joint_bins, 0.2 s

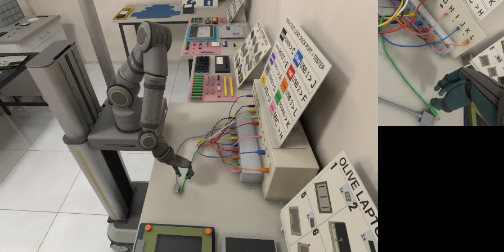R joints 3 33 -51 146 117 50 -148, 289 -199 57, 0 -4 -100, 99 -12 0, 15, tips 13 25 105, 20 53 105, 5 53 105. Torso joints 586. Base. Camera 389 -711 776, -9 74 -67, 100 8 -5

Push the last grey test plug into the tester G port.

127 128 128 128 131 126 128 48 128 128 128 128 128 128 128 128 128 128 128 128 128
